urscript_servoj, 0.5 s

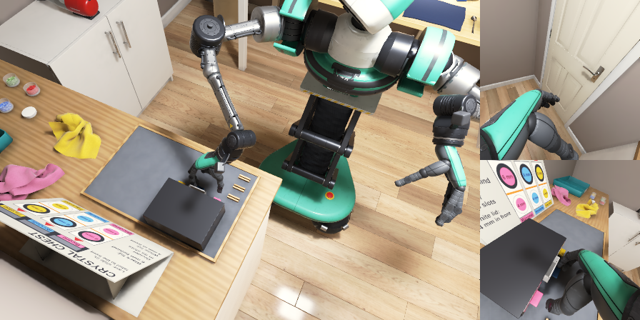R joints 111 41 -115 95 66 -87 147, 587 -246 67, 29 14 -95, 10 -99 -11, 65, tips 15 6 124, 24 87 125, 6 87 125, -10 40 66, -21 39 59. L joints 71 73 -36 133 53 -97 134, 499 280 294, 66 -37 -65, -36 -92 17, 96, tips 15 12 123, 21 -106 124, 4 -106 125, -13 -107 122, -28 -104 102. Torso joints 237. Base. Camera 963 56 976, -47 -24 -85, -45 89 0
servoj([1.9392, 0.7222, -2.0087, 1.6629, 1.1579, -1.5129, 2.5713]) # right
rq_move(81) # right
set_thumb([0.015, 0.006, 0.124]) # right
set_index([0.024, 0.087, 0.125]) # right
set_middle([0.006, 0.087, 0.125]) # right
set_ring([-0.010, 0.040, 0.066]) # right
set_little([-0.021, 0.039, 0.059]) # right
servoj([1.2320, 1.2825, -0.6311, 2.3211, 0.9333, -1.6879, 2.3360]) # left
rq_move(0) # left
set_thumb([0.015, 0.012, 0.123]) # left
set_index([0.021, -0.106, 0.124]) # left
set_middle([0.004, -0.106, 0.125]) # left
set_ring([-0.013, -0.107, 0.122]) # left
set_little([-0.028, -0.104, 0.102]) # left
set_torso([0.237])
set_base([0.000, 0.000, 0.0000])

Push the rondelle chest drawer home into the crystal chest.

servoj([1.9219, 0.6901, -1.9982, 1.5946, 1.1594, -1.4970, 2.5416]) # right
set_index([0.024, 0.086, 0.125]) # right
set_ring([-0.010, 0.040, 0.065]) # right
servoj([1.2318, 1.2812, -0.6319, 2.3194, 0.9324, -1.6872, 2.3351]) # left
